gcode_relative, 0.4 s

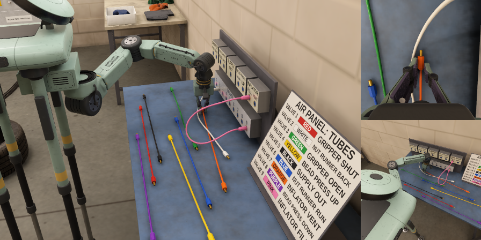R 734 71 23, 2 21 -98, 99 -11 -1, 14. Base. Camera 385 -1384 800, 14 86 -49, 98 -19 -4

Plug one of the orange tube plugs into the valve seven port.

G91 G1 X0.4 Y-15.6 Z58.8 A0.0 B0.0 C-7.7 S0.3
